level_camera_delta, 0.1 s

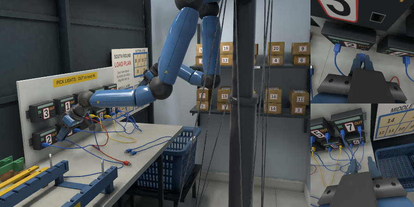R -96 247 1847, -67 71 23, 33 0 94, 34. L -430 388 1313, -60 77 21, 33 0 94, 15. Base. Camera 495, 0 19 98, 100 3 0

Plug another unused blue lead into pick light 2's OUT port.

R500500500 L492500503500500500485 B500500500
